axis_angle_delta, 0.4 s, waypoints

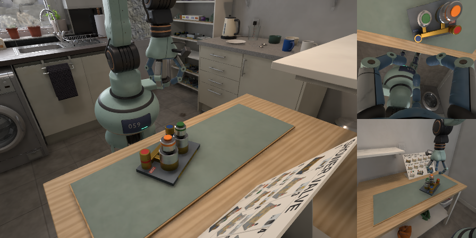R 329 38 228, -1 0 -100, -12 -99 0, 44, tips 0 -31 132, 26 15 132, -26 15 132. Base. Camera 901 -203 469, -77 39 -51, 46 89 -2

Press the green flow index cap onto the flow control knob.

done
